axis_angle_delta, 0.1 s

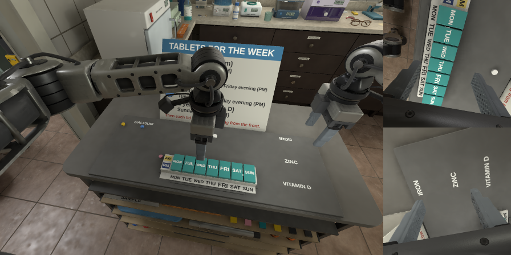R 500 -262 144, 0 0 -100, -100 -1 0, 68. L 404 38 144, 0 0 -100, 100 2 0, 76. Base. Camera 118 15 509, 67 13 -73, 18 -98 0

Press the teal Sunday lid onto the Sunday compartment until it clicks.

done
